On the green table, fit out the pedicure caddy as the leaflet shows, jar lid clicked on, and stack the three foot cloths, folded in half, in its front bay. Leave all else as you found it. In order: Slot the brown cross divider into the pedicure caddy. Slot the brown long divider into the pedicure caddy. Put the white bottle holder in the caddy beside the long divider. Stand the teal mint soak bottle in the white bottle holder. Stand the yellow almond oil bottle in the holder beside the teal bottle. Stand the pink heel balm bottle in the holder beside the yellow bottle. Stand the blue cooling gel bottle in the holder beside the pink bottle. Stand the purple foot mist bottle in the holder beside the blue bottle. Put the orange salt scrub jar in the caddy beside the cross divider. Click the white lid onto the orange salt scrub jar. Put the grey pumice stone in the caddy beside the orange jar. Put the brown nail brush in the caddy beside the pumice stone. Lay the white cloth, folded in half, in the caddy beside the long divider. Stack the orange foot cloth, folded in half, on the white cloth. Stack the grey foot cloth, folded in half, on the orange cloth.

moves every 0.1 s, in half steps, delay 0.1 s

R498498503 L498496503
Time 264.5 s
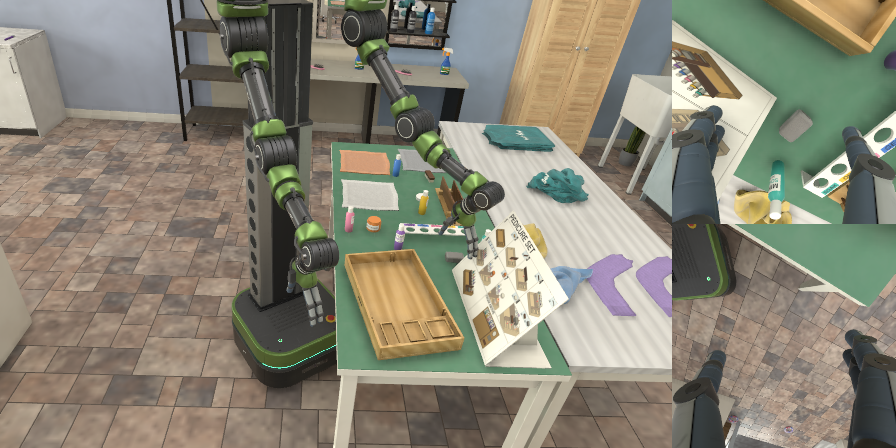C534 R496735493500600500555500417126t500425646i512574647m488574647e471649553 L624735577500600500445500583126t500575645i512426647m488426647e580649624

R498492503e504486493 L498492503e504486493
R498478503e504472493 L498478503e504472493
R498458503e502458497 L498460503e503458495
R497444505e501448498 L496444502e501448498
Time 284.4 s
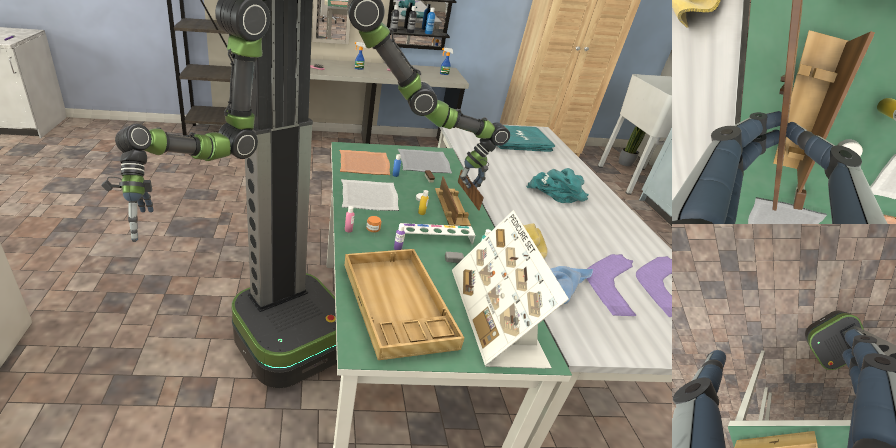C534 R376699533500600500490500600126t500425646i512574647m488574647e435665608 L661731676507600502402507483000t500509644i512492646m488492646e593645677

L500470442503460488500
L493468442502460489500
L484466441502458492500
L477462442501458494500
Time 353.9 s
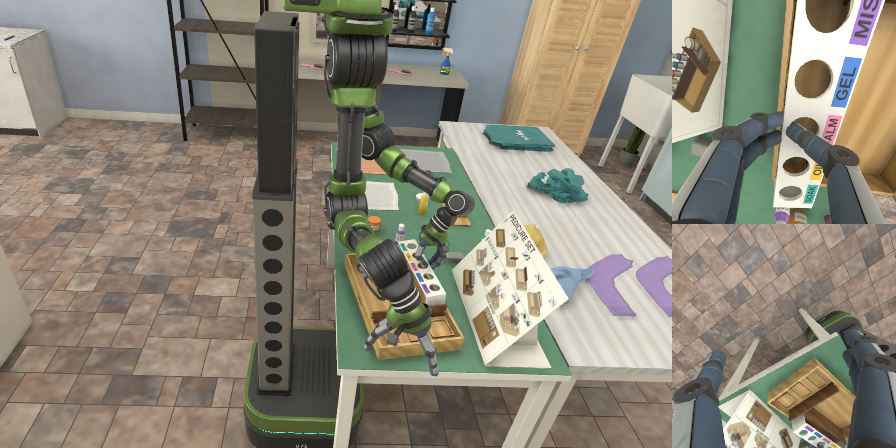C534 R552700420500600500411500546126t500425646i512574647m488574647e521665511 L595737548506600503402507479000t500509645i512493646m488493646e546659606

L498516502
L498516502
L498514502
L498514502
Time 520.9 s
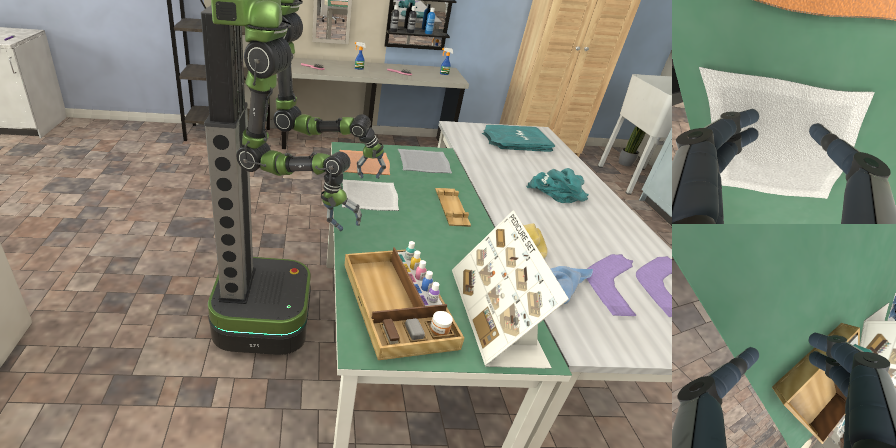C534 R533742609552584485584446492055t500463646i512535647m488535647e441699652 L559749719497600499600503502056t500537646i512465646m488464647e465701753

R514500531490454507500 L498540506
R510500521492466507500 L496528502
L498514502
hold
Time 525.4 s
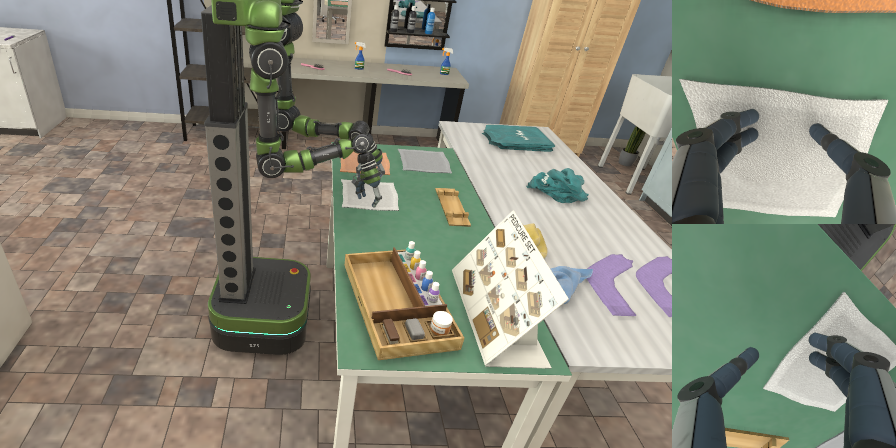C534 R553744658502599515434490575055t500463646i512535647m488535647e457701645 L559755720498600500600502499056t500537646i512465646m488464647e463701753

R511504545494450496500
R511502545494448496500
R511504547494448496500
R511506547492448497500
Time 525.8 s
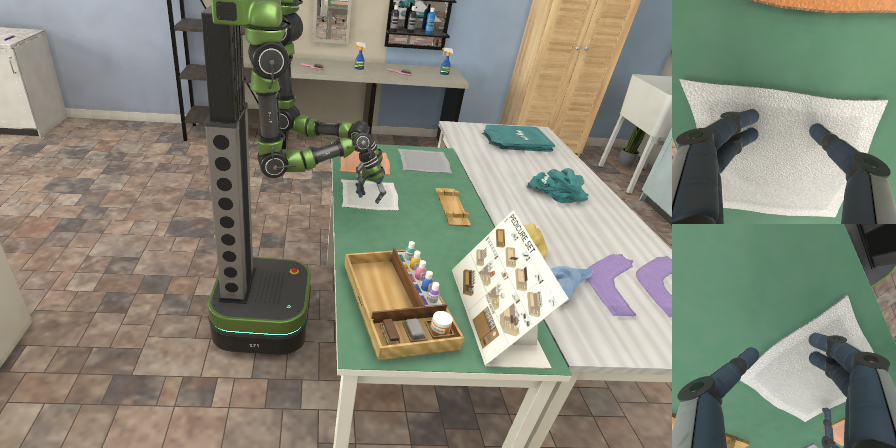C534 R556744665499599511416494554055t500463646i512535647m488535647e459701645 L559755720498600500600502499056t500537646i512465646m488464647e463701753

R509508547492450499500
R509506545492452499500
R507508546492454499500
R507508542492456499500
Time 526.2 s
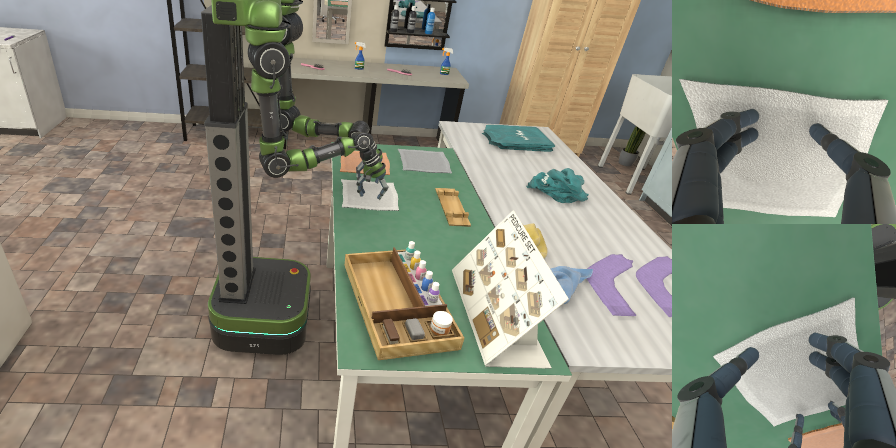C534 R557746673498600506404496528055t500463646i512535647m488535647e461701646 L559755720498600500600502499056t500537646i512465646m488464647e463701753

R505512538494460498500
R502524528496470498500
R501536520498478498500
R499542510
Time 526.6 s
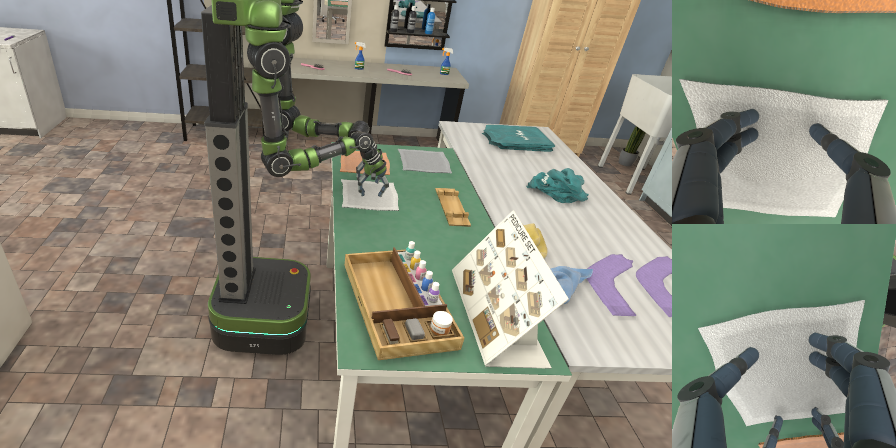C534 R559748679498600501400498506055t500463646i512535647m488535647e463701647 L559755721498600500600502499056t500537646i512465646m488464647e463701753

R498538504
R498526502
R498514500
hold
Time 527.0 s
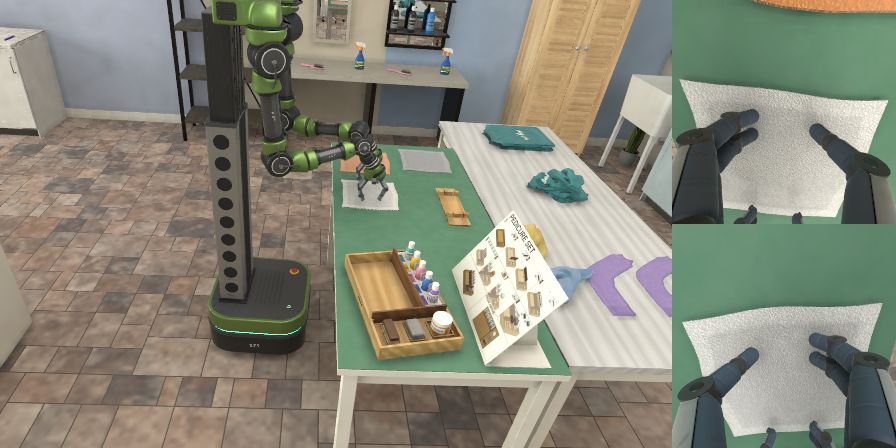C534 R559754680498600500400498501055t500463646i512535647m488535647e463701647 L559755720498600500600502499056t500537646i512465646m488464647e463701753

hold
hold
R498504500 L498504500
R498508500 L498508498
R498512500498500500500 L496512498
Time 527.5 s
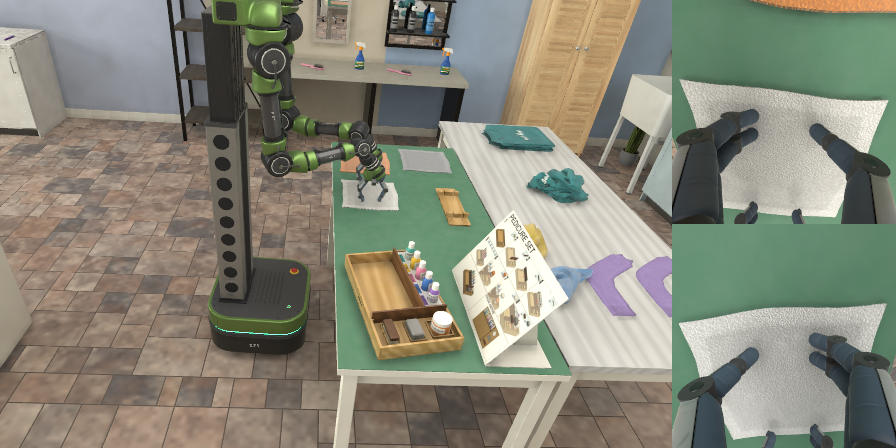C534 R559755680498600501400498501055t500463646i512535647m488535647e462701647 L559755721498600500600502499056t500537646i512465646m488464647e463701753

R498514500 L496514498
R498516500 L496514498
R496514500 L496512498
R496510500 L496508500
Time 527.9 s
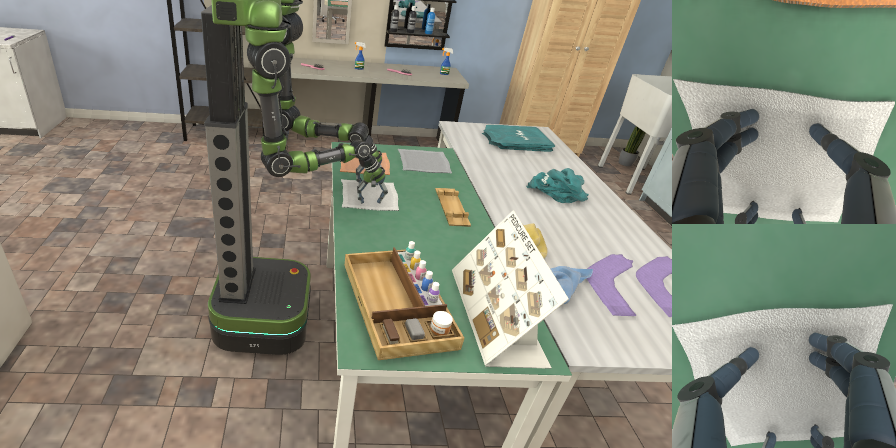C534 R559757680498600500400498501055t500463646i512535647m488535647e463701647 L559757720498600500600502499056t500537646i512465646m488464647e463701754

L498504500
hold
hold
Rt500504500i500495500m500495500 L498500500t500495499i500504500m500504500
Rt500505500 Lt500495500i500505500m500505500
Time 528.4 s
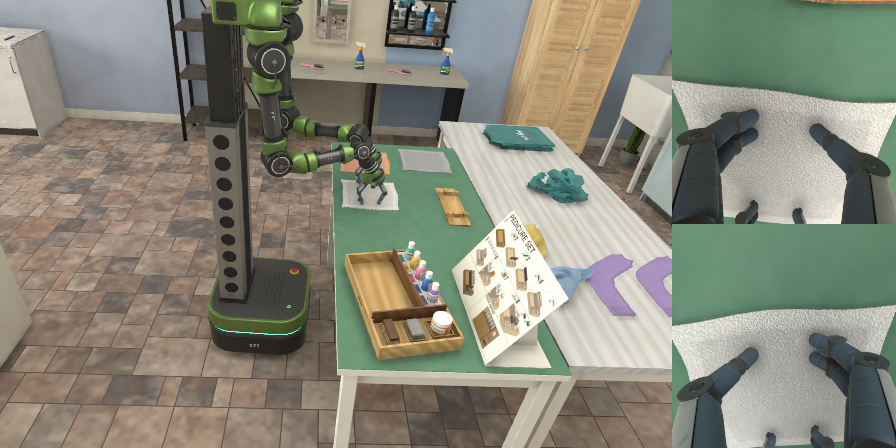C534 R559759680498600500400498501055t500463646i512535647m488535647e462701647 L559759720498600500600502499056t500537646i512465646m488464647e463701754

Ri500495500m500495500 Lt500495500
Rt500505500i500494500m500494500 Lt500495500i500505500m500505500
Rt500505500i500494500m500494500 Lt500495500i500505500m500505500
Rt500505500i500494500m500494500 Lt500495500m500505500
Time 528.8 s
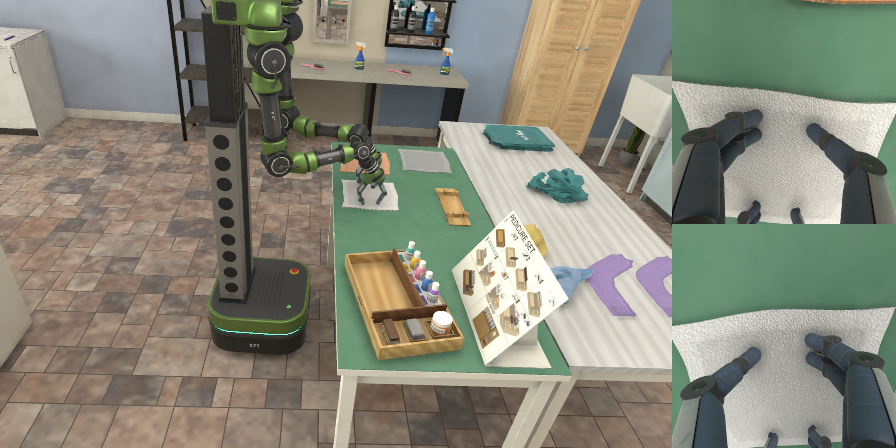C534 R559759680498600500400498501047t500466646i512530647m488531647e462701647 L559759720498600500600502499047t500533646i512469646m488469647e463701754

Rt500506499i500494499m500494499 Lt500495500i500505500m500505500
Ri500494499m500493499 Lt500494500i500505500m500505500
Rt500506499i500494499 Lm500505500
Rt500505500i500495500m500494500 Lt500494500i500505500m500505500
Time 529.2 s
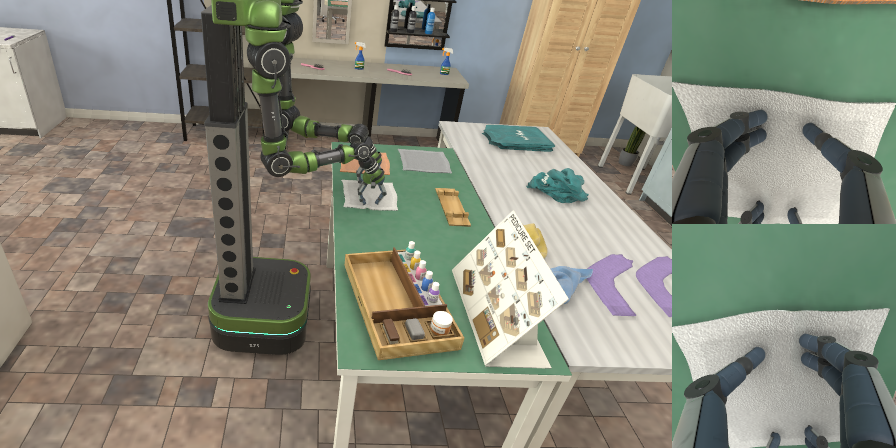C534 R559759680498600500400498501037t500471645i512524647m488525647e462701647 L559759720498600500600502499037t500529646i512474646m488474647e463701754

Ri500495500m500495500 Lt500494500i500505500m500505500
Rt500504500i500495500m500495500 Lt500494500i500505500m500505500
Rt500505500i500495500m500494500 Lt500493499i500505500m500505500
Rt500505500i500495500m500494500 Lt500493499i500505500m500505500
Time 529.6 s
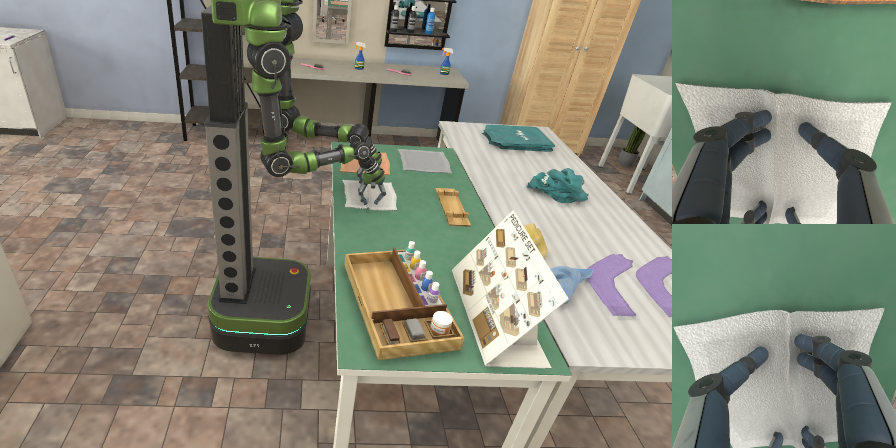C534 R559759680498600500400498501029t500474645i512519647m488521647e462701647 L559758720498600500600502499028t500524646i512479647m488479647e463701754

Rt500505500i500495500m500494500 Lt500493499i500505500m500506500
Rt500505500i500495500m500493499 Lt500494500i500505500m500506500
Rt500506500i500494500m500493499 Lt500494500i500506500m500506500
Rt500506500i500494500m500493499 Lt500494500i500506500m500506500
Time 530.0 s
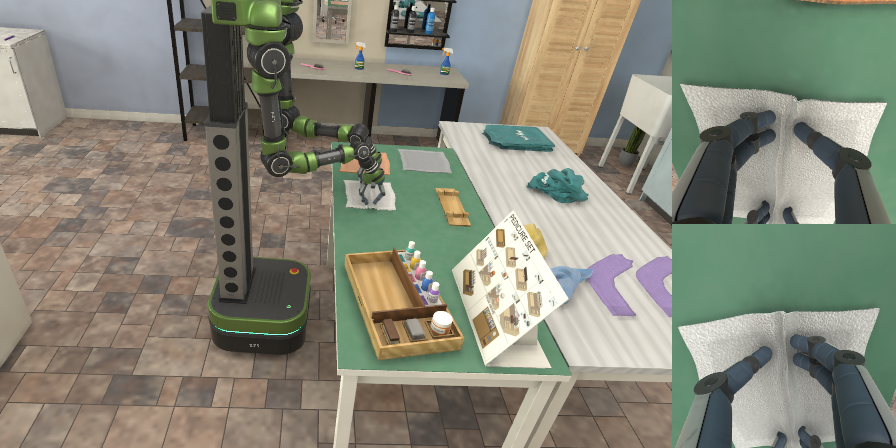C534 R558759680498600500400498501020t500479646i512515647m488516647e462701647 L559758720498600500600502499018t500519646i512483647m488485647e463701754

Rt500506500i500494500m500494500 Lt500499499i500506499m500506499
Rt500506500i500494500m500494500 Li500506499m500506499
Rt500507499i500493499m500494499 Li500506500m500506500
Rt500507499i500493499m500493499 Lm500505500
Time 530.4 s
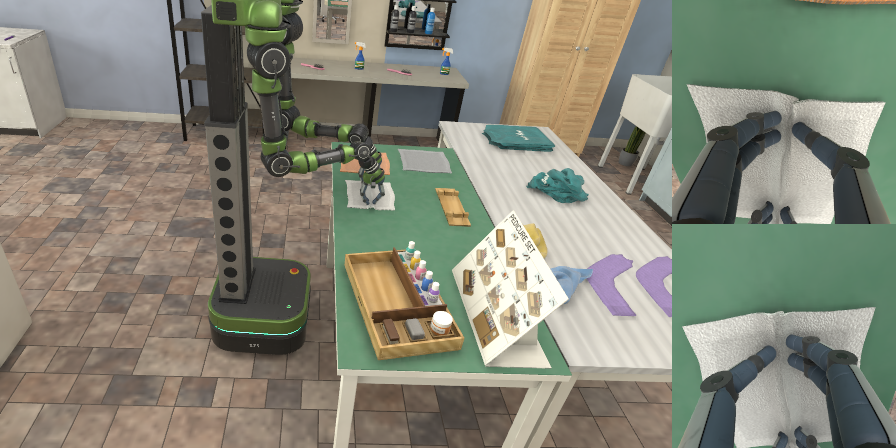C534 R559758680498600500400498501010t500483646i512510648m488510647e462701647 L559758720498600500600502499011t500518645i512489646m488491647e463701754

Rt500502499i500492499m500493499 Li500505500m500505500
Ri500493499 Li500506500m500506500
Ri500492499m500493499 Li500506499m500506499
Rt500503499i500496498m500497499 Lt500499500i500507499m500505499
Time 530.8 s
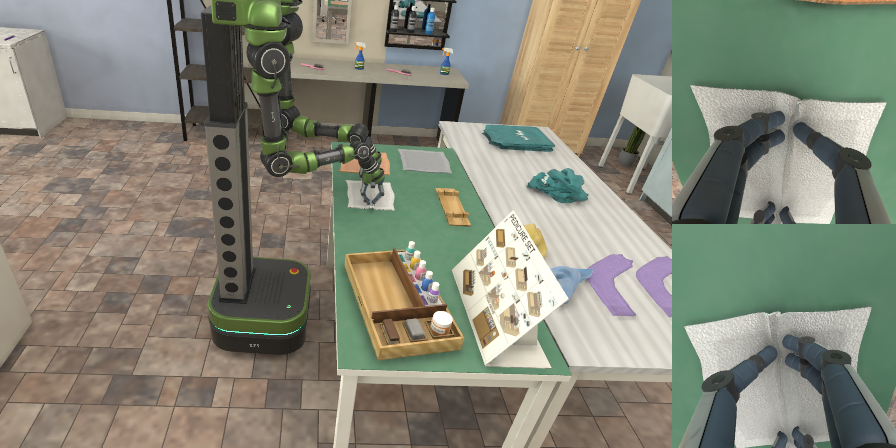C534 R558758680498600500400498501006t500484646i512506648m488507648e462701647 L559758720498600500600502499008t500519645i512493647m488495648e463701754

Rt500512496i500491495m500492496 Lt500495499i500505498m500505498
Rt500520492i500485492m500486493 Lt500487495i500510495m500510495
Rt500524488i500481490m500482490 Lt500479491i500515492m500516491
Lt500478490i500516491m500518490
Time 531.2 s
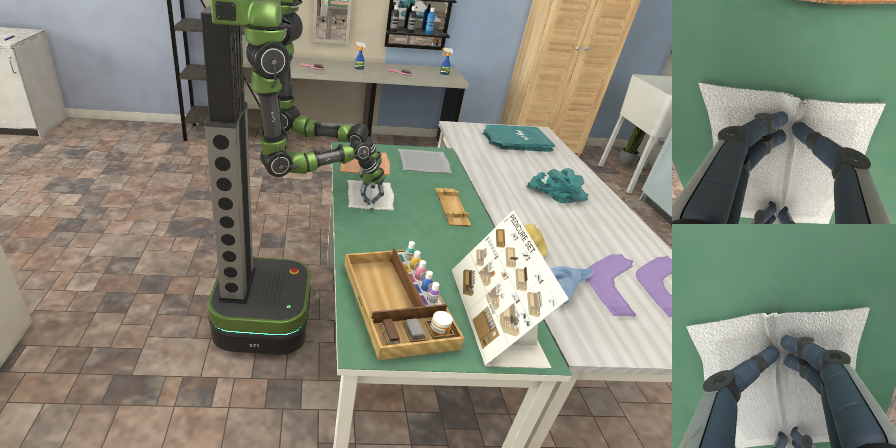C534 R558758680498600500400498501002t500487645i512505647m488506647e462701647 L559758720498600500600502499004t500517645i512496647m488497647e463701754

Lt500480491m500517491
hold
Rt500520490
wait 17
R500498498t500517491i500486492m500487493 L500498500t500484492i500512493m500512493
R500496498t500504497i500501497m500501498 L500496500t500495497i500497498m500497498
Rt500488500i500518500m500518500 Lt500509500i500481500m500480500
R500496500t500483501i500522500m500523500 Lt500514502i500477501m500479501
Rt500480501i500524500m500524500 Lt500517502i500476501m500474500
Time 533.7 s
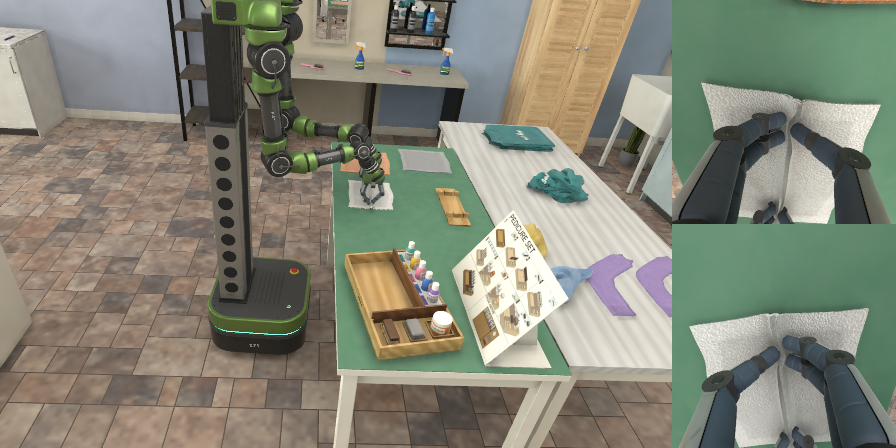C534 R559758680498600500400498501005t500486644i512508646m488509646e462701647 L559758720498600500600502499006t500516643i512492645m488493646e463701754

Rt500489501i500514500m500513500 Lt500510502i500486501m500485501
R498496500t500496500i500506500m500505500 L498496500t500503500i500494500m500493500
R498496500 L498494500i500499500
R498494500t500501500i500499500m500499500 L498492500t500499500
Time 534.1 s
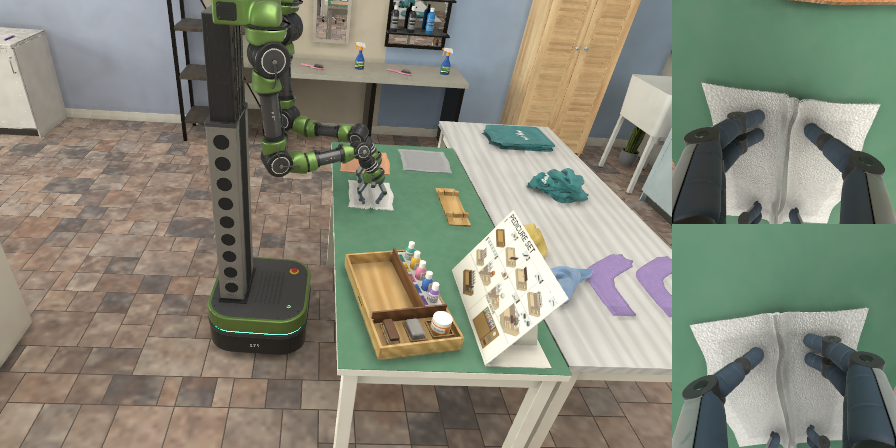C534 R559758680498600500400498501044t500469645i512530646m488530646e462701647 L559758720498600500600502499043t500531646i512471647m488471647e463701754

R498492500 L498492500
R498492500 L498492500
R498492500
hold
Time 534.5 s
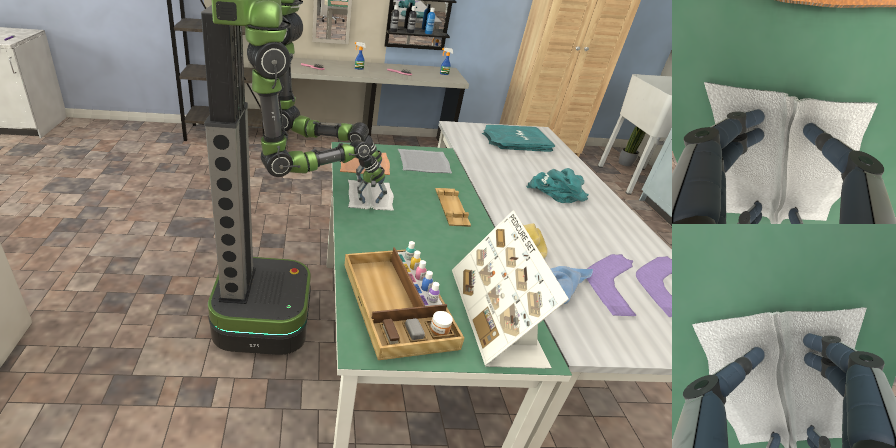C534 R559757680498600500400498501043t500470645i512529646m488529646e462701647 L559757720498600500600502499043t500530646i512471647m488471647e462701754

hold
hold
R498504500 L498502500
R498508500 L498506500
R498512500 L498510500
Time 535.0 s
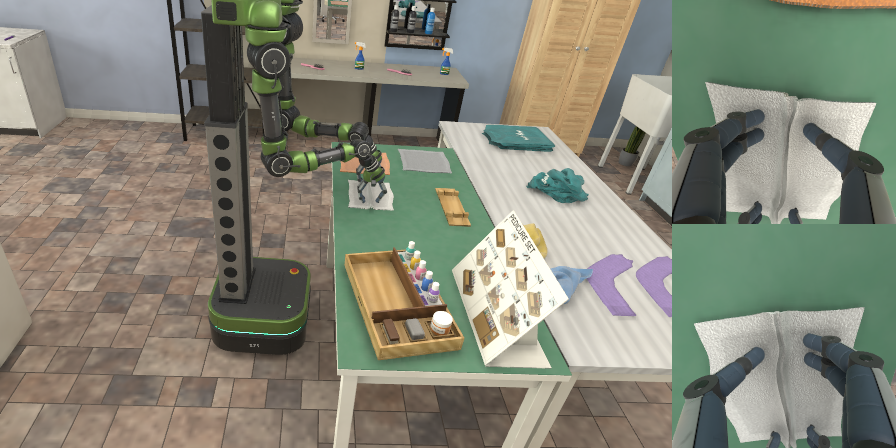C534 R559756680498600500400498501042t500470645i512529646m488529646e462701647 L559757720498600500600502499042t500530646i512471647m488471647e463701754

R498512500 L498512500
hold
hold
hold
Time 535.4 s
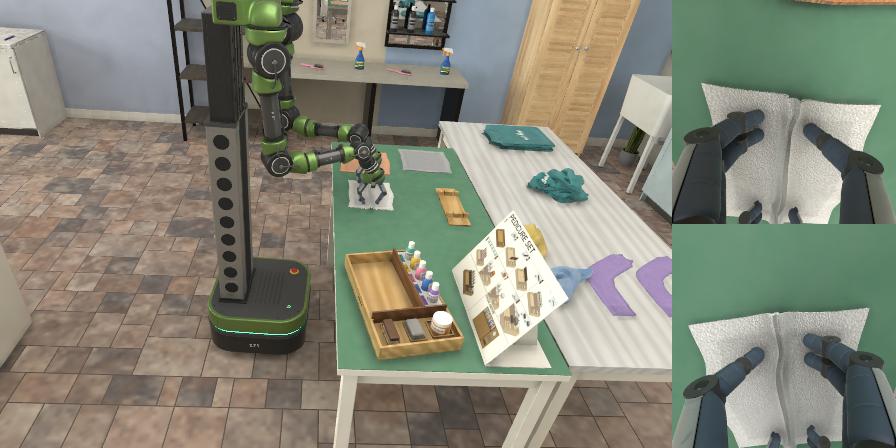C534 R559758680498600500400498501042t500470645i512529646m488529646e462701647 L559758720498600500600502499042t500530646i512471647m488471647e463701754

hold
hold
L498502500
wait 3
Rt500490500i500509500m500509500 Lt500510500i500492500m500492500
Rt500479500i500517500m500517500 Lt500521500i500481500m500483500
Rt500467499i500527500m500525501 Lt500533498i500469498m500475500
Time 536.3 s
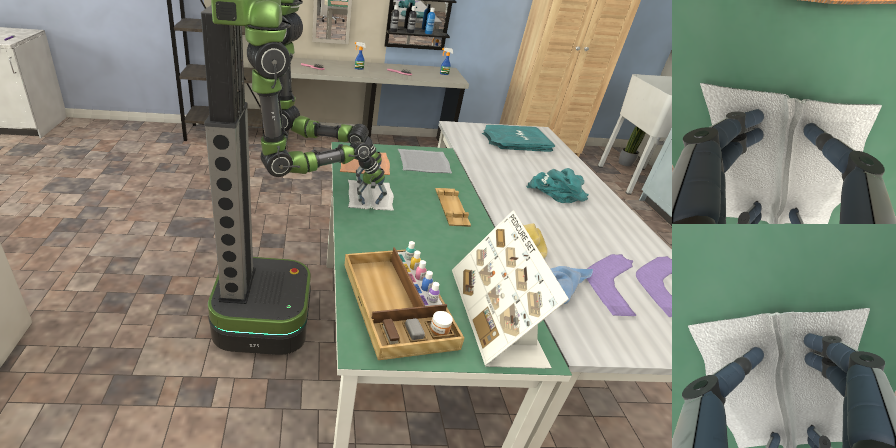C534 R559759680498600500400498501049t500466645i512532646m488532646e462701647 L559759720498600500600502499048t500533645i512468647m488468647e462701754

Rt500469497i500526499m500520500 Lt500533497i500468497m500474499
Rt500476496i500522498m500512500 Lt500527496i500474496m500479498
Ri500510499 Lt500516496i500493499m500485497
Rt500502501i500499500m500499500 Lt500502500i500505502m500496499
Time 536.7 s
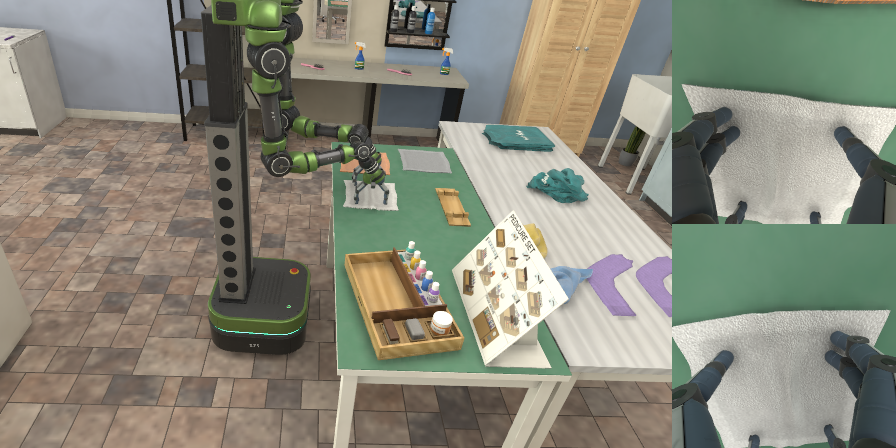C534 R559759680498600500400498501107t500433643i512560646m488554647e462701647 L559759720498600500600502499113t500568643i512435644m488441646e462701754

Rt500517504i500488502m500493500 Lt500483504i500515504m500511502
Rt500527504i500482502m500487500 Lt500471504i500520503m500521502
Rt500531502i500479501m500482500 Lt500491502i500505500m500505501
Rt500521500 Lt500494501i500503500m500503500
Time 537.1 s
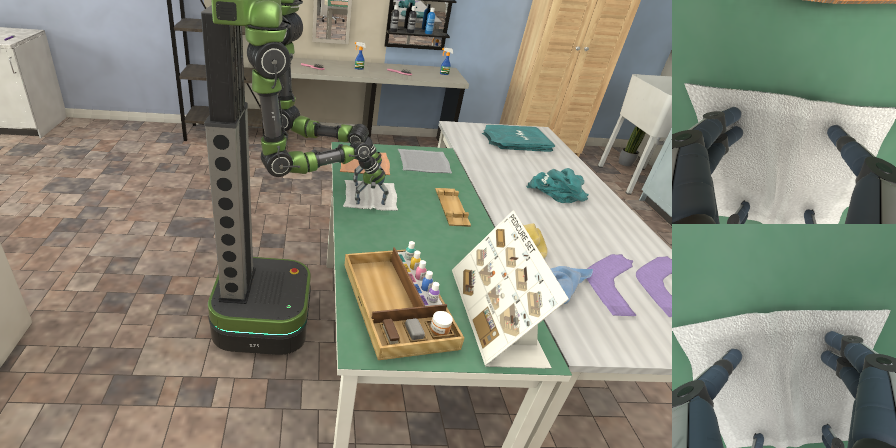C534 R559759680498600500400498501090t500444646i512552647m488549647e462701647 L559759720498600500600502499095t500558645i512446647m488447647e462701754

Rt500512499i500489499m500490499 Lt500489500i500509500m500508500
Rt500509498i500490498m500490499 Lt500487500i500510500m500511500
Ri500492499 Lt500491500i500507500m500507500
Rt500504499 Lt500494499i500505499m500505499
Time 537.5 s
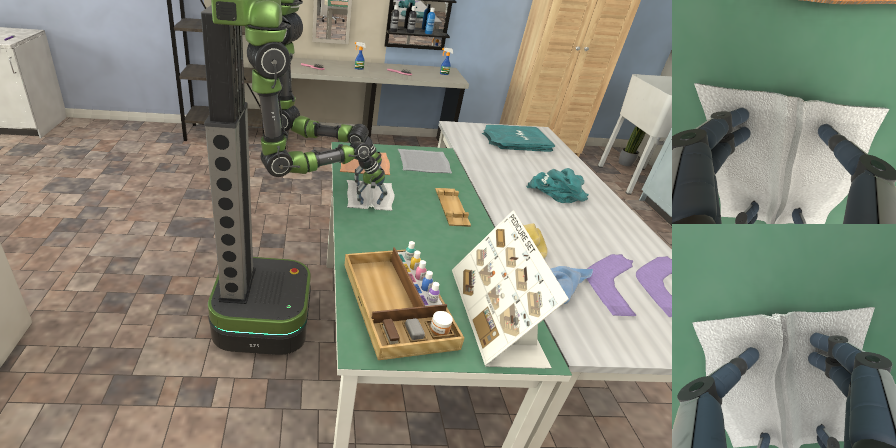C534 R559759680498600500400498501052t500465645i512535646m488533646e462701647 L559759720498600500600502499072t500545646i512455647m488457647e462701754

Rt500502500i500496500m500496500 Li500504499m500504499
hold
Li500503500m500503500
hold
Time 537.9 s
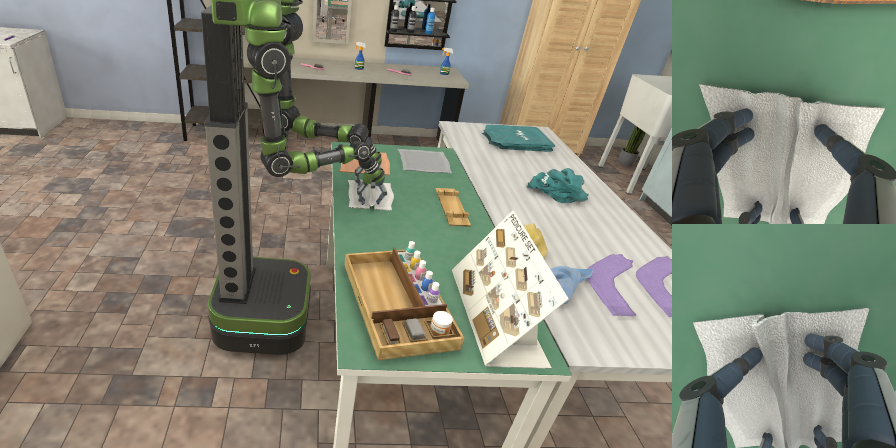C534 R559759680498600500400498501045t500467645i512531646m488528646e462701647 L559759720498600500600502499067t500543645i512459646m488460646e462701754

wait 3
Rt500500501
hold
hold
Rt500497500i500502501m500503501 Lt500501501i500499501m500499501
Rt500487501i500513502m500514502 Lt500509501i500490501m500490501
Rt500476500i500525501m500527501 Lt500518501i500481501m500480501
Rt500474500i500527500m500529500 Lt500520500i500479500m500478500
